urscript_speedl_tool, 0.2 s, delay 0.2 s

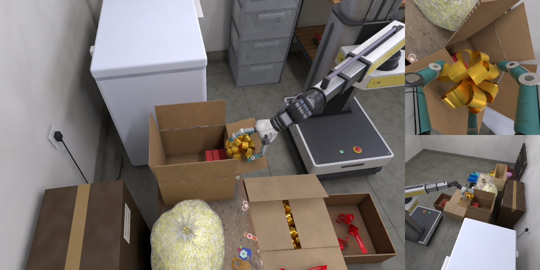R 133 875 626, -74 66 -10, -44 -37 82, 107, tips 0 -62 147, 53 30 147, -53 31 147. Camera 1184, -2 79 61, 100 3 0

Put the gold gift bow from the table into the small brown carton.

speedl(in_tool([0.063, 0.091, 0.217, 0.26, -0.51, 0.02]), a=5)
rq_move(90)
set_thumb([0.000, 0.000, 0.000])
set_index([0.000, 0.000, 0.000])
set_middle([0.000, 0.000, 0.000])
